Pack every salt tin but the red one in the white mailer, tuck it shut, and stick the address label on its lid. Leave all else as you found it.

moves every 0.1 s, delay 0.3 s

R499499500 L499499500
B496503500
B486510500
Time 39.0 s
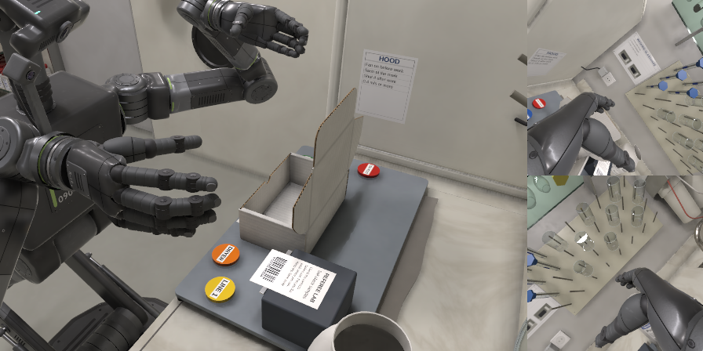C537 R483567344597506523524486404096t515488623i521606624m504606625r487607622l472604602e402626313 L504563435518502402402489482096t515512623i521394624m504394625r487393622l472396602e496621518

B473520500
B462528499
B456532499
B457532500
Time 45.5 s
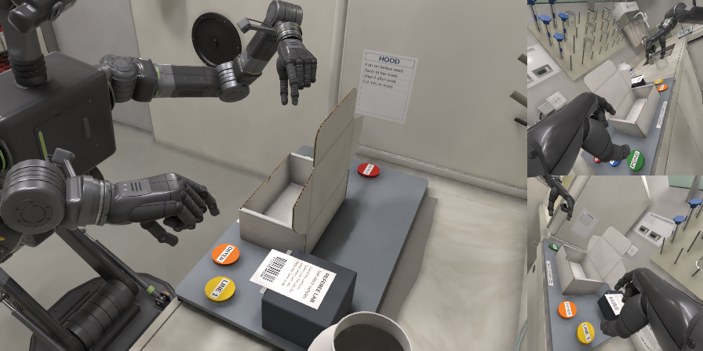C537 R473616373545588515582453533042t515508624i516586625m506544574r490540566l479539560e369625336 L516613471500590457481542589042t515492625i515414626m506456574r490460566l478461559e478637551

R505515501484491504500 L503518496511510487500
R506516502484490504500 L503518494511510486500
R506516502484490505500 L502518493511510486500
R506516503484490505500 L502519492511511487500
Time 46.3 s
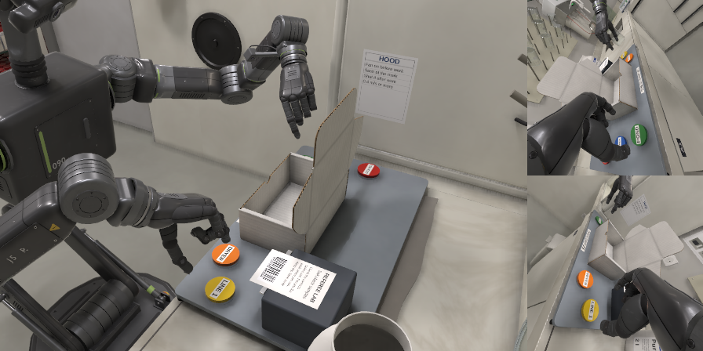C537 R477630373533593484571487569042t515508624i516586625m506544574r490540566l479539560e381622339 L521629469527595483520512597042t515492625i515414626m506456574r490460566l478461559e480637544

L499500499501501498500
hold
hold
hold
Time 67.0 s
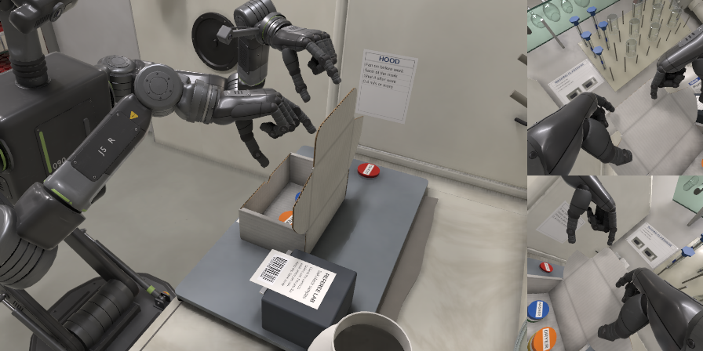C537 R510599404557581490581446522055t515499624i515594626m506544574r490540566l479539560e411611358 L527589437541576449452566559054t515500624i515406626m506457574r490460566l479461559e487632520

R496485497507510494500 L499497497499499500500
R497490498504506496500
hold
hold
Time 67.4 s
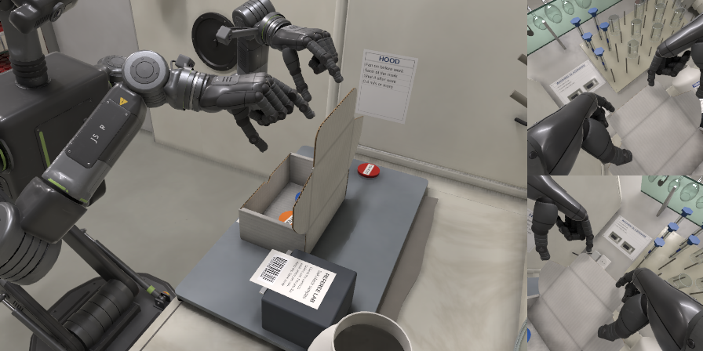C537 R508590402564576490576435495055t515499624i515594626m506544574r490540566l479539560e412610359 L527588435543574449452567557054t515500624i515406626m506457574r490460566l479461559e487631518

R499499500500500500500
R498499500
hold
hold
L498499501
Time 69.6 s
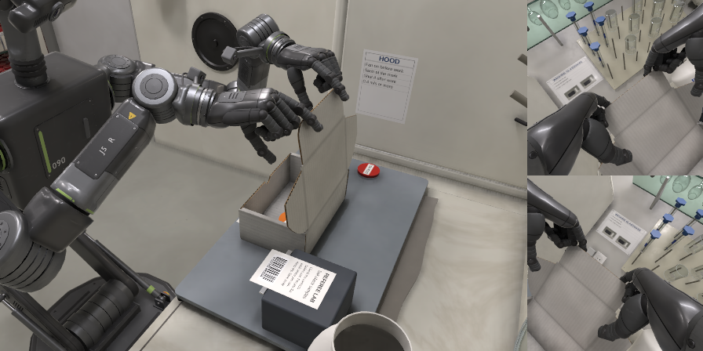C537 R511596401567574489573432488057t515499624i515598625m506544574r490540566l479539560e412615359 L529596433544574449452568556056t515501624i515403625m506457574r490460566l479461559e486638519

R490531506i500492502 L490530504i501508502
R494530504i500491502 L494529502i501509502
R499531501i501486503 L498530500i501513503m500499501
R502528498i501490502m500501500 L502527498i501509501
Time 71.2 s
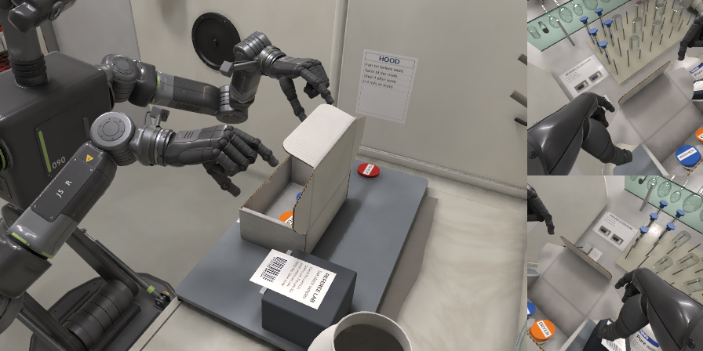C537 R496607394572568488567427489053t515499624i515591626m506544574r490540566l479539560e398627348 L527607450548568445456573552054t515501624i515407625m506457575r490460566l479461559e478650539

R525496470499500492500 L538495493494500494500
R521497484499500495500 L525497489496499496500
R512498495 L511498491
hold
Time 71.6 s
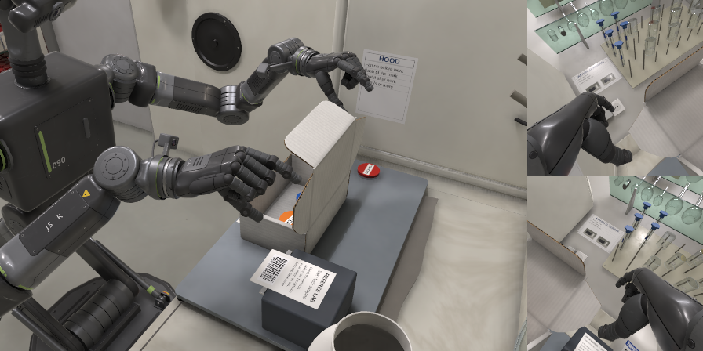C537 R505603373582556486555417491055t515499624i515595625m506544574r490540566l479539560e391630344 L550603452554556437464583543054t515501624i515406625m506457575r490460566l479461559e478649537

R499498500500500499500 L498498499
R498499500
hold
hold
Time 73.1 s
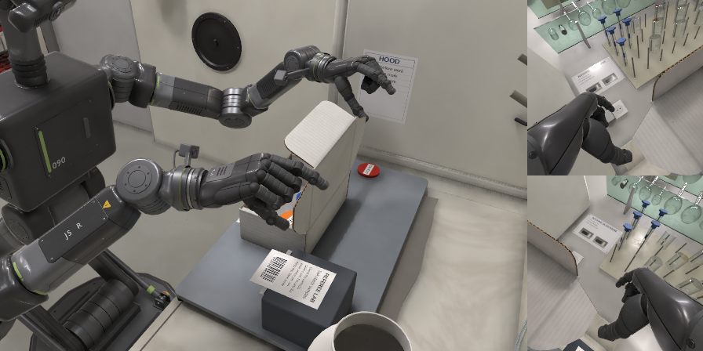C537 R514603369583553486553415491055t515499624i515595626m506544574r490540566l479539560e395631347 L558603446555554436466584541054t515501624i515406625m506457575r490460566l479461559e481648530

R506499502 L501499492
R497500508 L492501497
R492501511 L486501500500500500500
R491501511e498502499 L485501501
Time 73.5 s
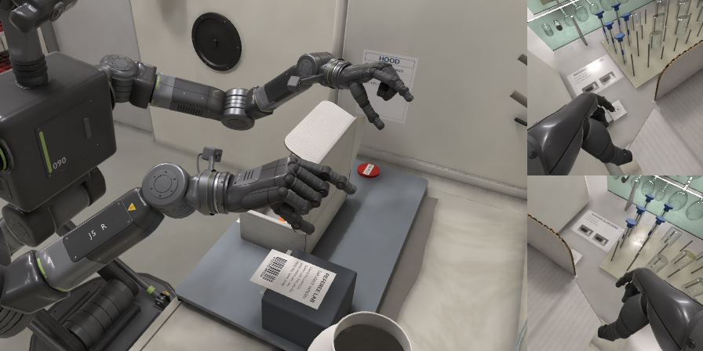C537 R523603367584553485552415491055t515499624i515595626m506544574r490540566l479539560e401630351 L564603439555553435466585541054t515501624i515406625m506457575r490460566l479461559e483645523

R491502510 L485500502
R490501510 L485500502
R490500511 L485499502
R490498512 L484498501500501500500t503500500
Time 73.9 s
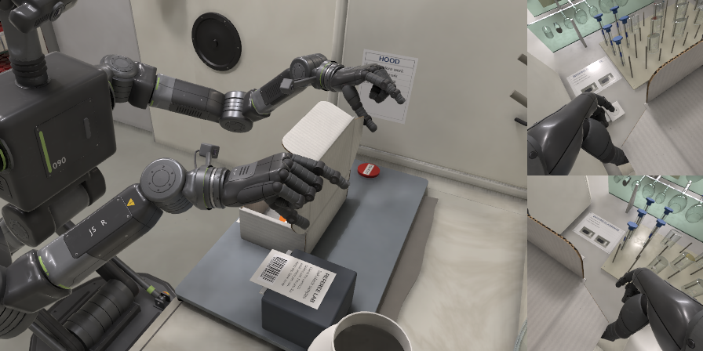C537 R521604371584553485552415491055t515499624i515595626m506544574r490540566l479539560e401631351 L560604439555553435466585541054t515501624i515406625m506457575r490460566l479461559e482647523

R491497514498498501500t504500500 L483497499502502499500t505500500
R493496516495497502500t506500500 L482496497504503497500
R494495520491496503500t508501501 L479495493507504494500t508498501
R495495524488495504500t510503501 L477495490510505491500t509497501
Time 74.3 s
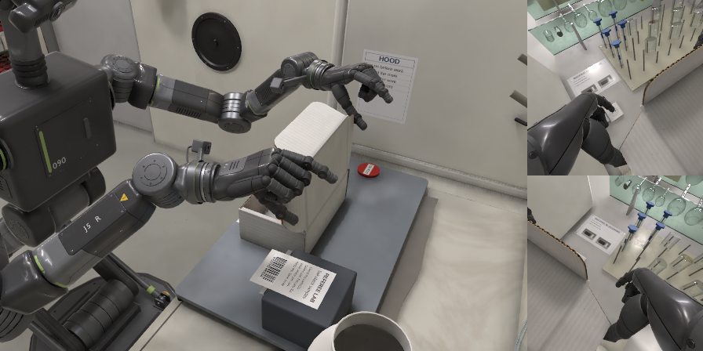C537 R517604375584553485552415492056t510499624i515595626m506544574r490540566l479539560e400632350 L554604441555553435467585541055t510502624i515406625m506457575r490460566l479461559e481650526

R497494525486495505500t510503501 L477494488512505490500t510497501
R499493525485495506500t507504501 L478493487512505490500t507496501
R500494525485496506500 L479494486512504490500
R502496524485496506500e510475506 L479496485512504490500
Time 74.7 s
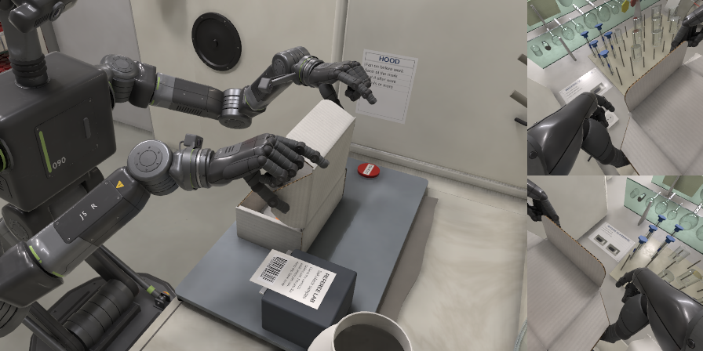C537 R515603382582555483556417504057t513497624i515595626m506544574r490540566l479539560e400628349 L548603439556555437476583551056t514503624i515406625m506457575r490460566l479461559e481648529

R503499523486496507500t501502501e511474508 L481498484513504492500t501497501
R505500522488497509500t500502501 L483500484514503494500t500497501
R505502519491498510500t499502500 L485502484514502496500t499498501
R505504516494498510500t499503500 L488504486512502499500t499497500
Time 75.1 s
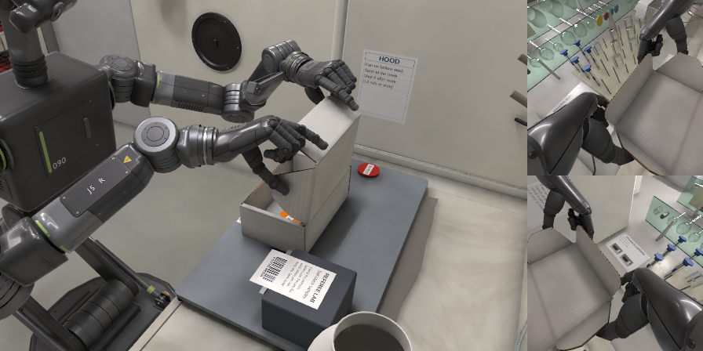C537 R515602392578557475562427528055t519499625i515595626m506544574r490540566l479539560e403619351 L539602433560557444493573568054t519501624i515406625m506457575r490460566l479461559e483643529

R503502509497499506500 L493502492507501500500
R500500503499500502500t500504500 Lt500497500
hold
Lm500500499
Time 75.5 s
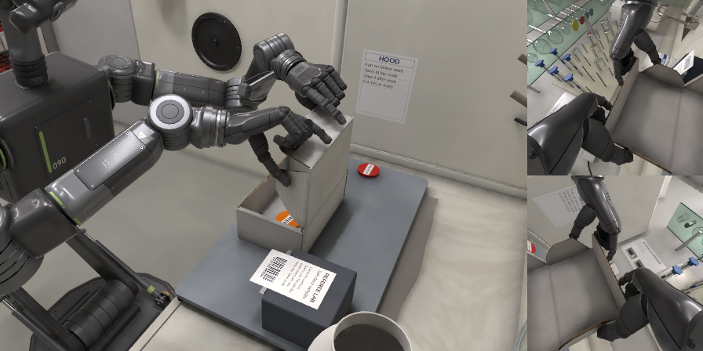C537 R518603399571564470570440538056t516498624i515595626m506544574r490540566l479539560e408609355 L534603428561564453498560580055t516501625i515406625m506456575r490460566l479461559e485638525

hold
R500500499501500502500m500499500 L500500497502500502500
R503503498502501507500 L501503494505500505500
R503506499502502508500 L500506494506500506500t501496500m500500501
R499508500501502506500 L498508496505500504500
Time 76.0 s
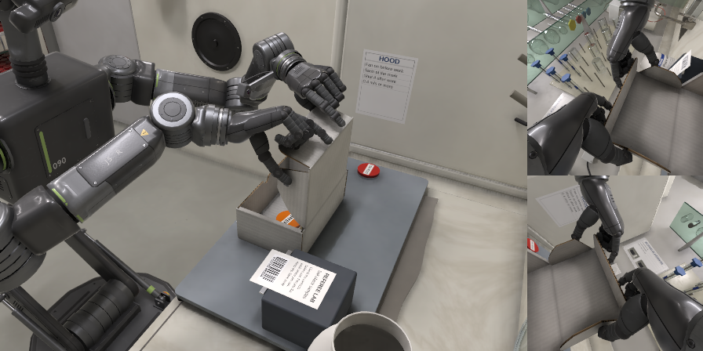C537 R518603400570564470571441538055t515499624i515595626m506544574r490540566l479539560e408609356 L534603428561564454498559580055t515501624i515406625m506456574r490460566l479461559e485637525

R493509503499501501500t502502501m500500501 L494509500502500500500
R488508506498501496500 L488507504498500496500
R484509509496501493500i500499500 L484508508495500493500t503499501
R481510510495500490500e492515491 L481509511493500491500i500501501
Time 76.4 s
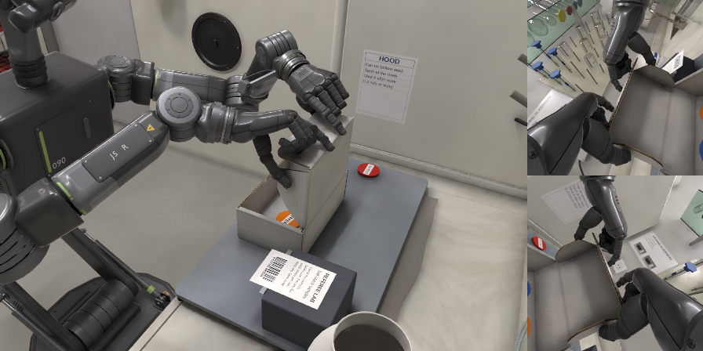C537 R518606399564571470576446536054t514500624i515595626m506543574r490540566l479539560e410606357 L534606426557571458495553584053t514499624i515406625m506456574r490460566l479461559e486634522

R480512510495500489500t503501500 L480511512493500490500t503500501
R479514510495500489500t503500500i501497500 L479513512493500490500t503499501
R480515510495500489500 L481515512493500490500
R481517508494500489500i501496501m500501500 L482516512492500490500t501496500i501506501m500500499
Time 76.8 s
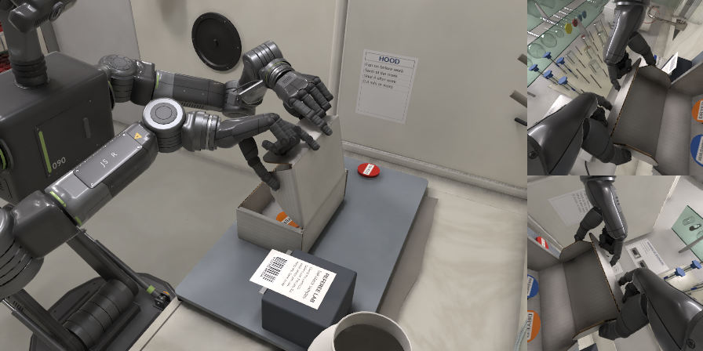C537 R513608403570563466572442538054t514501625i514596625m506543574r490540566l479539560e408611355 L529609429563563455500558581054t514499625i515404625m506456575r490460566l479461559e484641528

R482518507494500489500i501496501 L484517511492500490500t500491500i501511501m500500497r500500498l500499498
R482519505495500489500i501495501 L485518512493500490500t500485500i501517501r500500497l500500497
R483519504495500489500e491527497 L486519511494500490500i501514501m500500497
R485517503495501490500e492524498 L488518510494500491500t501491500m500500497r500500497l501500498
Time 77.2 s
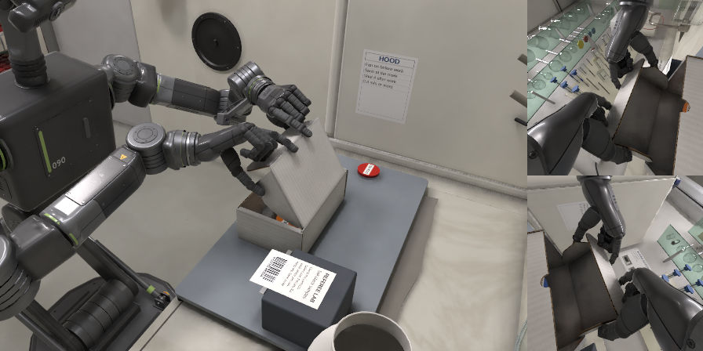C537 R505614407579549462562434543055t516500625i515596625m506543575r490540566l479539560e405620352 L522614434571549449509566575055t515500625i515404625m506456574r490460566l479461559e477652538

R489512502497501492500i500500501e494518499 L492513508495500493500t501496500i501505500m500500497r500500497l501499498
R494506501499500496500i499502500m500499501 Lt501499500i500503500m500500497l501499498
Rt500501500 Lt501501500i500500499m500500497r500499497l500500498
Rt500500499i500502499m500499500 L498499500r500499499l500499499
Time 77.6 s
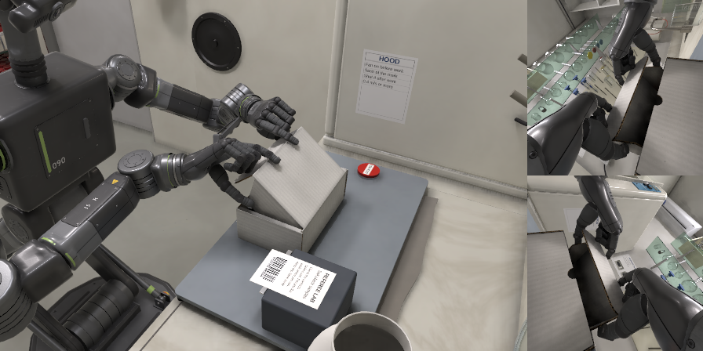C537 R499621408585534459552429548053t516500625i516592626m506544574r490540566l479539560e401631351 L517621438576534445518571568040t514490625i515414626m506456571r490460563l479461556e468663545

R499500500t499500500 Lm500500501r500499500l500500501
L498499500m500500502r500500502
Lt502500499m500500503r500500502l500501502
Rt501501500 Li500499500m500500503r500500502l500501502
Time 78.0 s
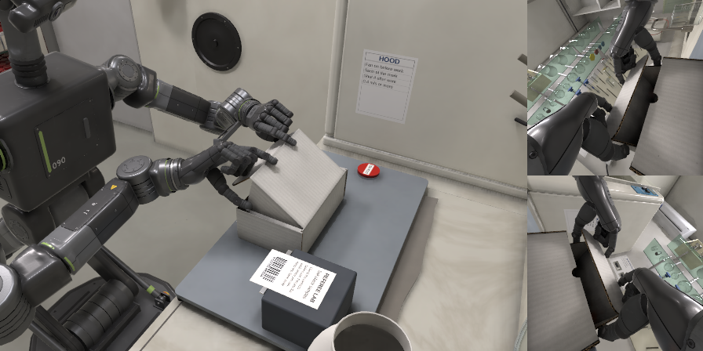C537 R498622409586531459549428549055t515499624i515594625m506543575r490540566l479539560e400633351 L516623439577531444520572567041t514491625i515414625m506456567r490459560l479460554e466665546

Lr500500502
Lt501500500m500500502l500500502
R499496500501499500500 L499498500501500501500r500500502
R498487502504498502500t502502500 L499497500504501505500m500500501
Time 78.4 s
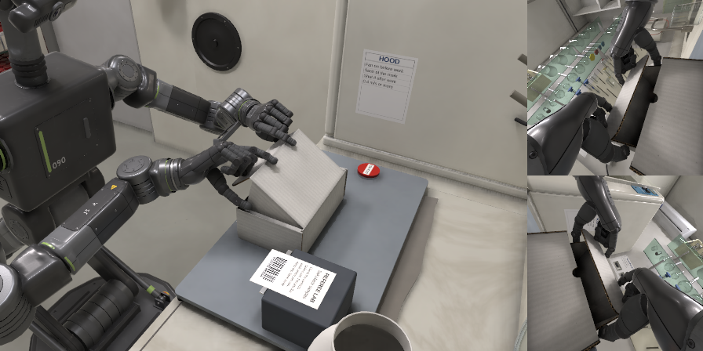C537 R498622409586531459549428549055t514499624i515595625m506543574r490540566l479539560e400633351 L516623439577531444520572567042t515493624i515414625m506456570r490459562l479461556e466665546

R496480504508496504500 L498495500507501509500
R493482508510495505500 L498495501509502512500m500500501
R490493513510495506500t501503501 L497495501509502512500e515470505
R485508521511495507500 L498496501508500512500t501499500
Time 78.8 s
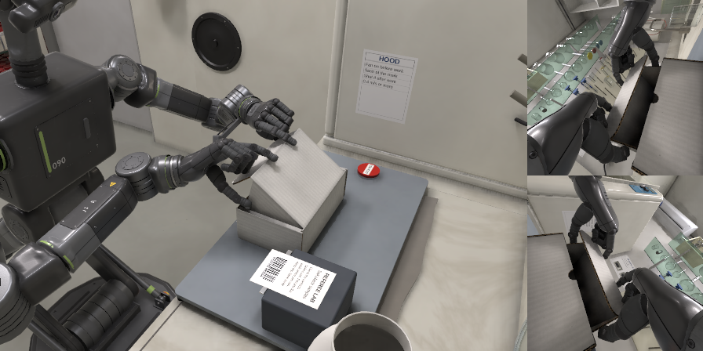C537 R498621409586533461550428548056t515498624i515595625m506543575r490540566l479539560e400632351 L516622439576534444518571568044t514493624i515413625m506456572r490459564l478461558e467663547

R482518528513496509500t500501501 L498496500507499512500
R486521533513496510500e514510513 L497496500507499512500t500499500
R494517534511496510500t499499500e519505516 L497496500506499511500
R501511532510496510500e520503517 L498496499506498511500
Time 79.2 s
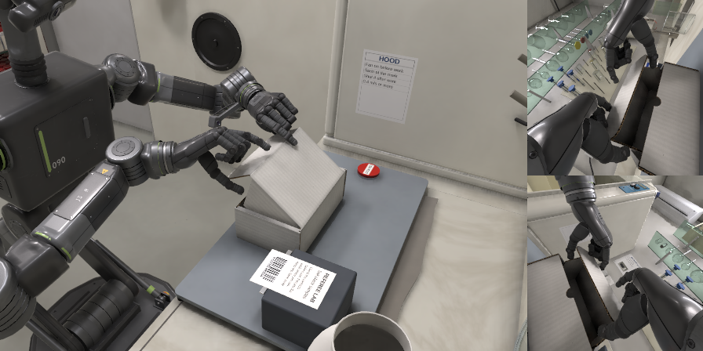C537 R493620416584547474554426540053t516501625i515595625m506543575r490540566l479539560e401630351 L515622440567554449506564577045t514494624i515412625m506456573r490459564l478461558e473652548

R506508526509497509500e517502516 L498497499506498511500t500503500i500498500m500500502r500500502l500500501
R508508512506498505500e508503509 L498497499504499507500t500508500i500493500
R509510500 L498498500501499503500i501492500r500501501
R510511492i500499501 L498499499500499502500i501495500l501500501
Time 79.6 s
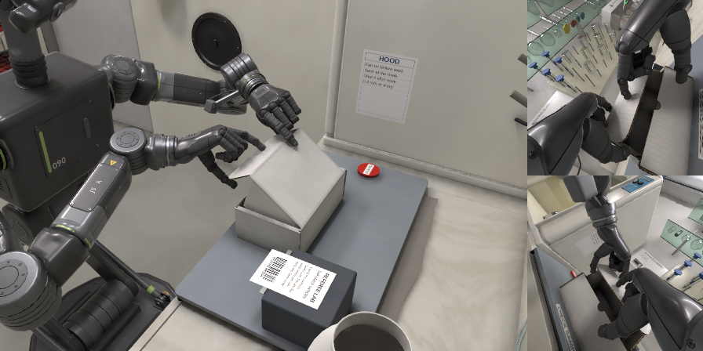C537 R492627430578562487562428531054t515500625i515595625m506543574r490540566l479539560e408633357 L514621440558569456495557582044t514493624i515412625m506456573r490459564l478461558e477647545

R512509491 Li500499500
R514507491i500497501 L499499500500499501500i500501500
R512504492 L498499500500499501500
R508503494i500496500 L497500500500499502500i500502500
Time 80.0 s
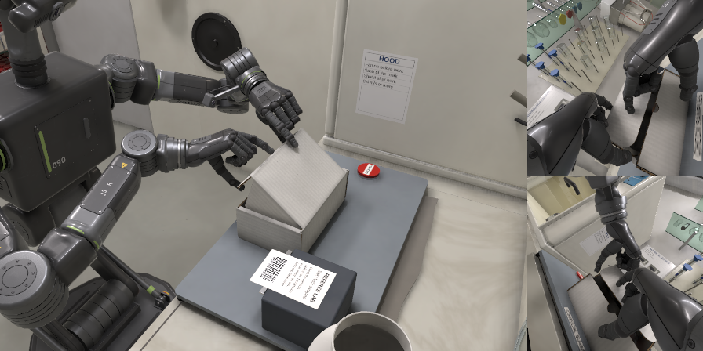C537 R496631431576564490564429529055t515500625i515597625m506543574r490540566l479539560e409635359 L514621440554573458490555583055t514501624i515404625m506456574r490460566l479461559e479645543

R504504496 L496501500499498502500i500503501
R501505498 L494503501499498501500i500504501
R499506499 L493506501499498501500
R498506500i499499500 L493507502499498501500i501504501
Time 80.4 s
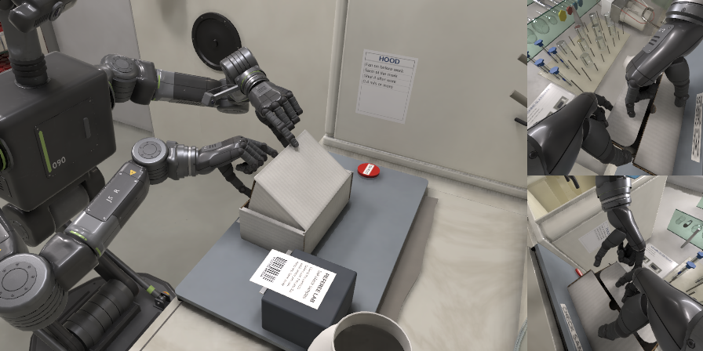C537 R500633429576564490564429529054t515500625i516594625m506543574r490540566l479539560e409636359 L514621440553574459488555583056t514501624i515404625m506456574r490460566l479461560e479644542

R497504500 L493508502499498501500i501504501
R496503501 L492508502499498501500i501505501
R493501501i498501500 L493508502499499501500
R488499500 L493508501500499502500i502506501
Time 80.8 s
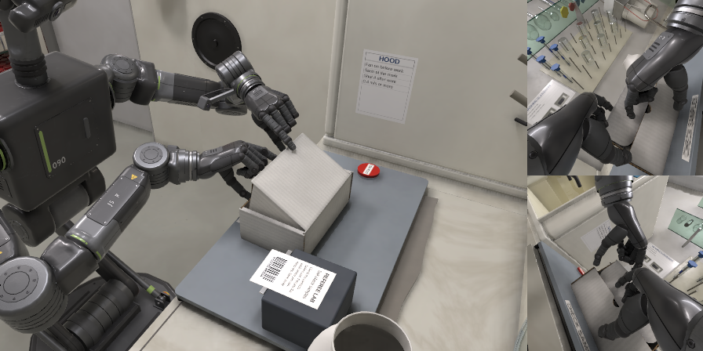C537 R500636429576564490564429530053t515500625i516593625m506543574r490540566l479539560e408638359 L512624441553574459484556581056t514501624i514404625m506456574r490460566l479461560e478646543

R482496498i498503500e494497493 L494507501500498502500i502506501
R475494496e490495489 L494507501500498503500i502506501
R473494496i501501500 L495506501
R482496497 L496503500501499501500
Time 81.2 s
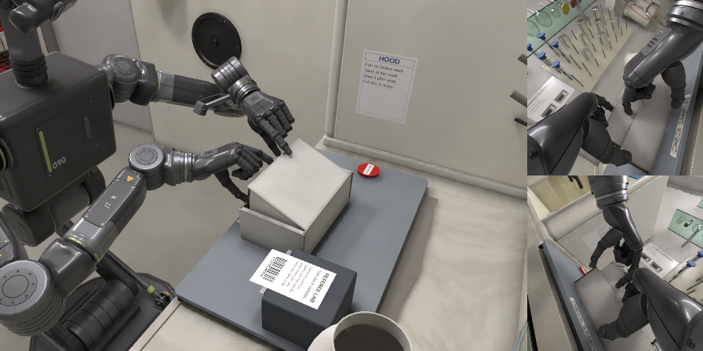C537 R498637429576564490564429529053t515500625i515592626m506543574r490540566l479539560e407640358 L510627442553575459481557580056t514501624i514404625m506456574r490460566l479461560e476649545

hold
hold
R499499500
L499499500
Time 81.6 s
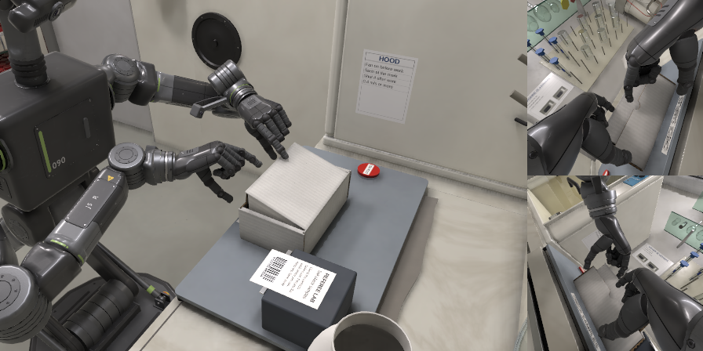C537 R489635428576564490564429529054t515500625i515594626m506543574r490540566l479539560e404638355 L508630442552576461478556580054t514501624i515406626m506456574r490460566l479461560e475650545

Rt500499500i501501500m500500502 Li500503500
Rt500496500i503505500m499502515
Rt500492499i506509499m498516536
Rt500490499i507509499m499547546
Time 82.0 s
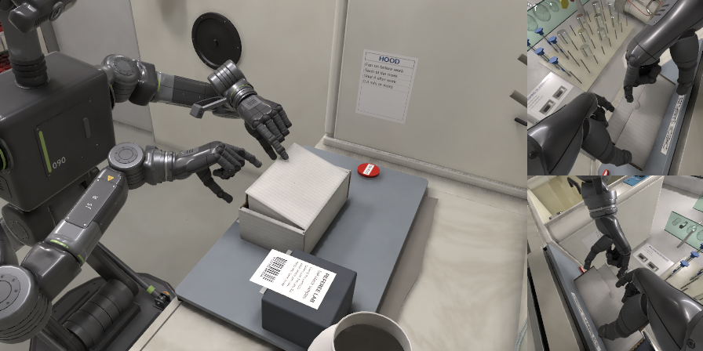C537 R489635428576564490564429529054t515500625i515594626m506543575r490540566l479539560e403638355 L508630442551576461478556580054t514501624i516407626m506456574r490460566l479461560e475650545

Rt500492499i506507499m501559534
Rm502542513 Li500502500
Rm502523501
Li500501500
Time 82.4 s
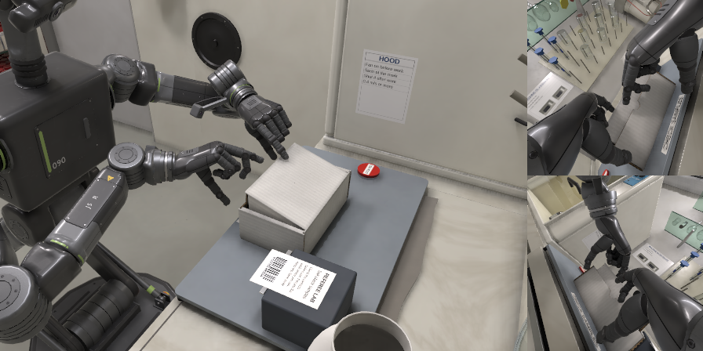C537 R489635428576564490564429529083t515490624i522604625m504571620r490540566l479539560e403638355 L508630442551576461478556580054t514501624i515407625m506456574r490460566l479461560e475650545

Ri500498501m500499500 Li500501501
R497498496500501500500t500506502i500493501m500490500 L499502500500500501500
R494497491501502500500t500511502i500488501m500489500 L499507500500500503500
R489497484502504499500t500515501i500489500m500489500 L499510499501500504500
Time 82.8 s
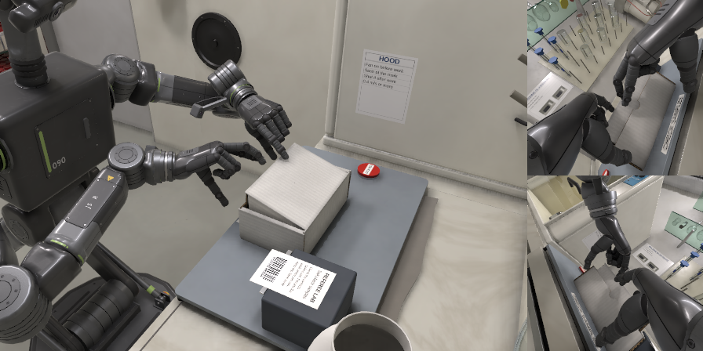C537 R489635428576564490564429529096t515488623i524605625m507605626r490540566l479539560e404638355 L508630442551576461478556580054t515501624i515407625m506456574r490460566l479461560e475650545

R485497477503505499500i500491499m500488500 L499511499501500505500
R483495472504507499500t500508499i500491499m500488499e479500486 L498511499501499504500
R482494470505507499500t500509500i500489500m500488500e477498485 L498512499500498503500
R482494468505508499500t500512500i500487500m500488500e475500485 L497511499500498502500
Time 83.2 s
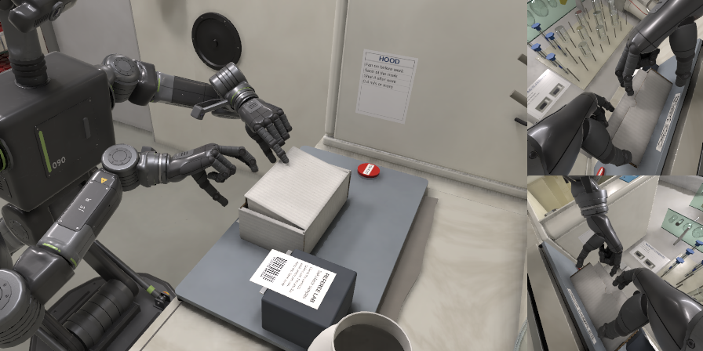C537 R486635423576564489565428526076t515501625i524591626m506592626r490540566l479539560e401639353 L508633442548578461476555580055t515501624i515406626m506456574r490460566l479461560e475651546

R483496467505509499500t500511500i500489500m500495500e475501487 L497510499500498502500
R488495467505510498500t500510500i500495500m500495500 L498506500i501501500
R493497467505511498500t500500499 L498504500
R500498468504511497500t500498500i500499500m500499500 L499499500500498501500
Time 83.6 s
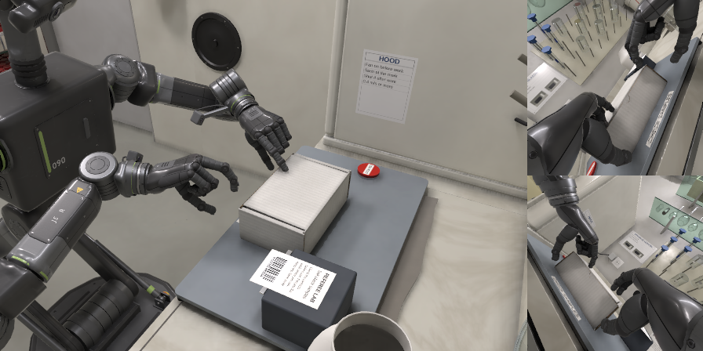C537 R479633411575564485566426514049t515513625i524577625m506577625r490540566l479539560e392639347 L507637442546580462472554579055t515501624i515406626m506456574r490460566l479461560e473653546

R506499469504512496500t500499500i500499500 L499494499499496503500
R511500471504512496500t500507499i500497499m500498499r500500499l500500499 L497488498498494504500
R514500473504511496500t500503500i500499500m500499500r500501500l500501500e502504502 L496481498497493504500
R515500474503512496500t500503500i500498500m500498500 L495473498497493504500i500499500
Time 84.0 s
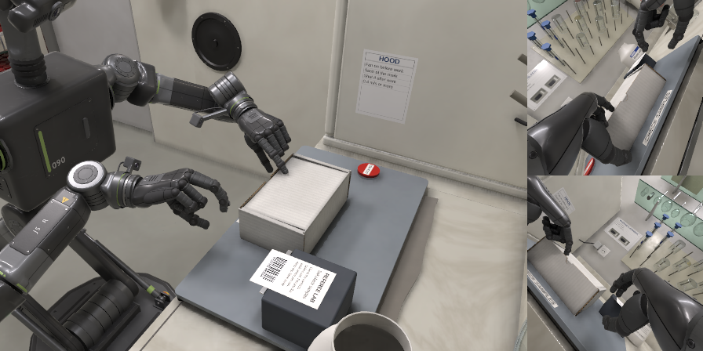C537 R477632399575563479564423501043t515516624i524574625m506574625r490540566l479539560e384640344 L507639442546581463470554579055t515501624i515405625m506456574r490460566l479461560e473654546

R515500474503512496500t500499501i500501501m500500501r500500501 L495468498497494504500
R515501475503511496500t500501500i500501500 L496475499498495503500
R515500476503511496500 L498488500
R512500481503509496500
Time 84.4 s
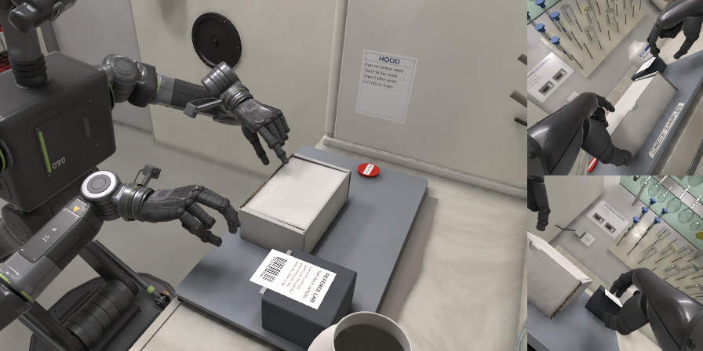C537 R483632386574560470559420486038t515520624i524572625m506573625r490541566l478539560e384643344 L506632441544582464459554574054t515501624i516407626m506456574r490460566l479461560e476653540

R509500487502507497500e506501503
R504499492e503499501
Rt500499500e502499501
L498499500
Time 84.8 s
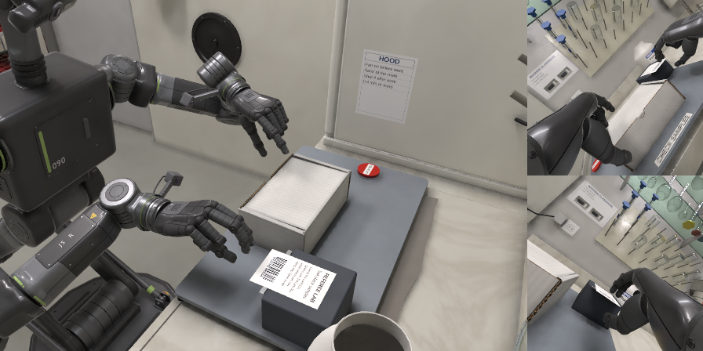C537 R490633376572558461551418473037t515521624i524573625m506573626r490540566l478540560e387646347 L506626441543583464455554571055t515501624i516406626m506456574r490460566l479461560e479650536

hold
hold
R505500497t500504500i500497500m500495499 L499497500501501500500t500495500i499503500
R512501493i500496500m500494499 L500496501502502500500t500489500i499508500
R517501490500501500500t500504500i500496500m500494500 L500494501503502500500t501487500i500511500
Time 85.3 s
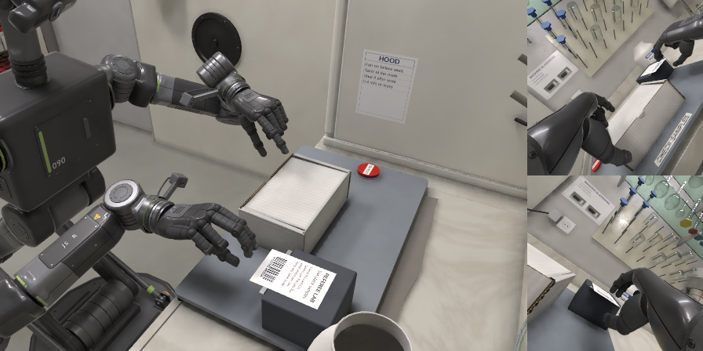C537 R490633374572557460550418472038t515520624i524573625m506573626r490540566l478540560e388645347 L505626441543583464455554571055t515501624i516406626m506456574r490460566l479461560e479650536

R519501489t500504500i500496500m500495500 L500494501503502499500t500488500i500510500
R516500491i500496500m500496500e506496502 L500492501503503499500t500489500i500510500
R511499493t500504500i500496500m500495500 L500492502504503500500t500490500i500511500
R505498496t500504500i500496500m500495500 L500490502504503499500t500491500i500512500
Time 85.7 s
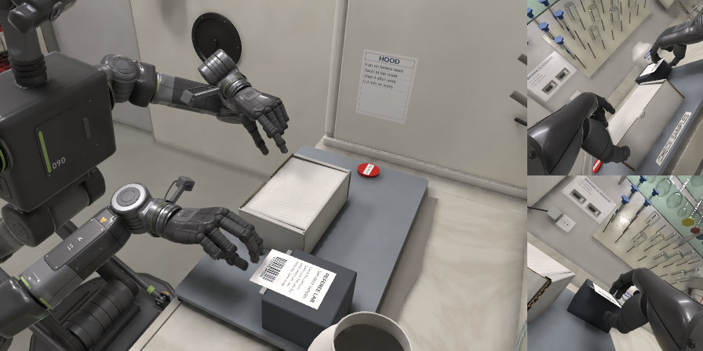C537 R495634372571557460550418472030t515524624i524570625m506568625r490540566l478540560e389646348 L506625441543584465456552573042t515492624i515413626m506456574r490460566l479461560e479648536

Rt500504500i500496500m500495500 L500491502505504499500t500492500i500513500
Rt500504500i500495500m500495500 L500491502505504500500t500491500i500513500
Rt500504500i500495500m500495500 L500491502505503500500t500491500i500507499
Rt500504500i500495500m500495500 L500491501504503499500t500499500i500504499
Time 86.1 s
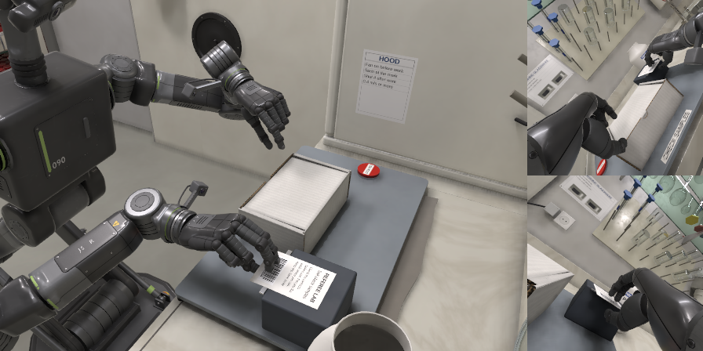C537 R500634369571557459550418472022t515527624i524565625m506563625r490540566l478540560e391644349 L506623442542585468459549577025t515480624i515425626m506456574r490460566l479461560e481645535

Rt500504500i500495500m500495500 L501492501504504499500t500495499i501508498m500500498r500499499l500500499
Rt499504500i500495500m500500499 L501493501505504499500t500497500i500501500m500500499r499500500l500501500
Rt499504500i500495500m500500499 L502493501505504500500t500498500i500501500
Rt500504500i500495500 L502494501505503500500t501494499i501503499m500500499r500500499l500500499
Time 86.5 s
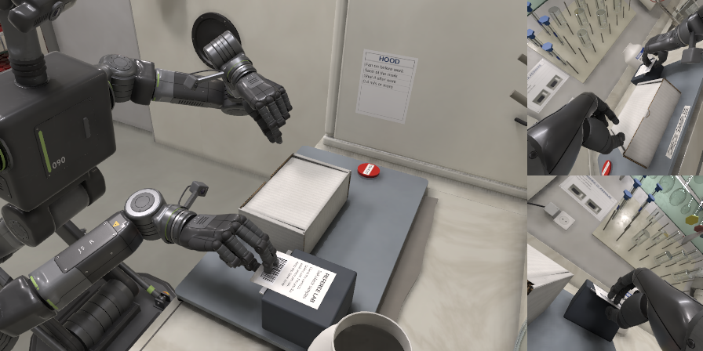C537 R500634369571557459550418472010t516533624i524559625m506557626r490540566l478540560e391644349 L506619443541587472464544582008t515470624i515438625m506456575r490460566l479461560e483640534

R498499501t500505500i500500499 L502494501504503499500t500501500i500499500m500500501r500500501l500499500
R494496504500499500500t500503499i499497498m500498499r500500499 L502495500504504499500t500496499i500502499m500501500r500499500
R489491506500498500500t501507498i498495498m500496499r500500498l501500498 L503496500505504499500t500501501i499496501m500500501r500500501l500500501
R484482508500494500500t501509496i498492497m499495497r500500497 L503496500505504499500t500498500i500501500
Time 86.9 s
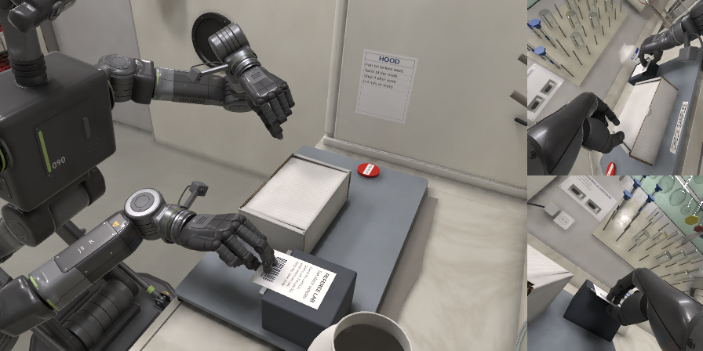C537 R500634369571557459550418472004t515537625i524555626m507556625r490540566l478540560e391644349 L508617443540588476469538587003t515467624i516442625m506456573r490460565l479461559e484637533

R482473508500490499500i499493498m499496498r500500497l501500497 L504497500505503499500t501494499i501504499m500500498r500500498l500500498
R483468509500485499500t501508496i499494498m499496498r500500497 L503497499504503500500t500501500i500498501m500500501r500499500l501500500
R489469506500482499500t501509497i499495499m500496499r500500497l500500498e478478484 L504498499504503500500m500500501r500500501
R494471505500481500500r500500497l500500498 L505499499505504499500r500500501
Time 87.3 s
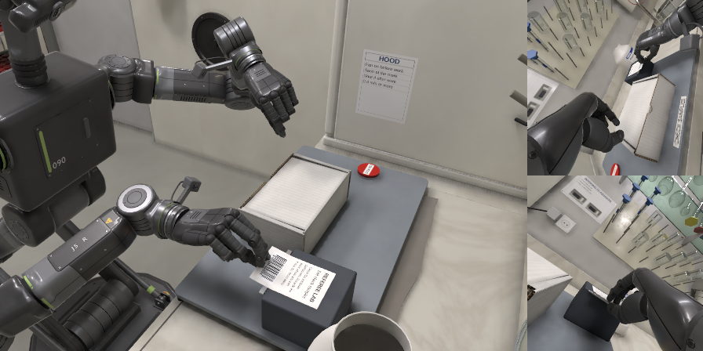C537 R497631370572557462551418473000t515541624i523553625m506554624r490540565l479540558e389643347 L509616444540589480474532591002t515466624i516441625m506456574r490460566l478461560e485634531

R497474506501481500500r500500497l500500498 L506500499505504499500
R500477509501480499500r500500497l500501498 L506500499504503499500
R502481512500480499500l500501498 L506500499504503499500
R505485514500480499500r500501498l500501498 L506500499505504499500
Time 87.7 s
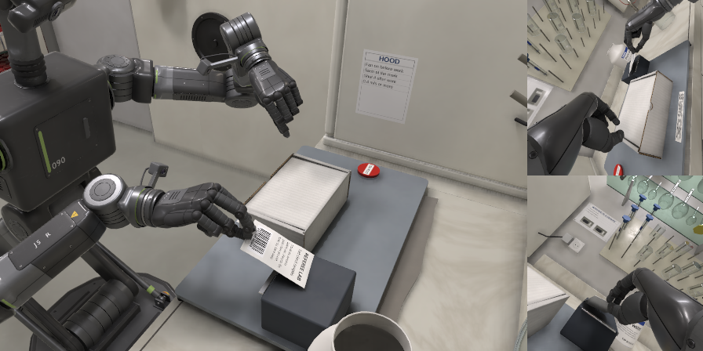C537 R493619374580557480555418486000t515541623i523551625m506553624r490540561l479540556e381635341 L511615443539590483479527594003t515466624i516440626m506456574r490460566l479461560e486632529

R507489515500481499500 L506501498505504500500
R510493517501481499500 L507502498504503500500
R512495519501481499500r499501499l500501498 L507502498504503499500
R513496521500480499500 L507501499505504499500
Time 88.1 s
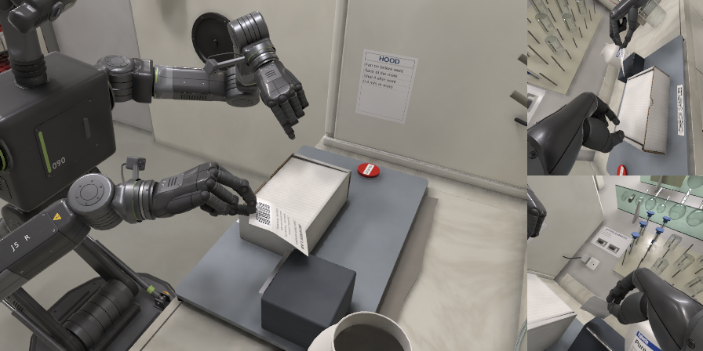C537 R494612379583556500556417499000t515541623i523551625m506553624r490540558l479541553e376629338 L514616443540591487483521596003t515466624i516440626m506456574r490460566l479461560e486630527

R513496521500481499500 L506501499505504499500
R513495519501481499500i499495498r500502499 L506501498504503499500
R513496519501481499500 L506502498504503499500
R513496518500482499500 L506502497505503500500
